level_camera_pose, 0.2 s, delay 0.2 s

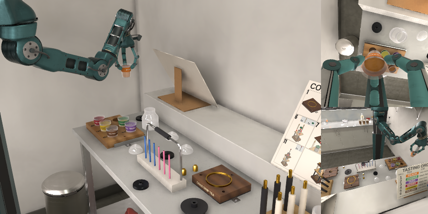R -178 445 1698, 0 100 0, 22 0 -98, 46, tips 0 -31 152, 27 15 152, -27 16 151. Base. Camera 736, -1 36 93, 100 3 0
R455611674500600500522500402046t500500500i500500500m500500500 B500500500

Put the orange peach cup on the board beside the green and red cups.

R455614674500600500522500402030t500507498i492493497m508493497
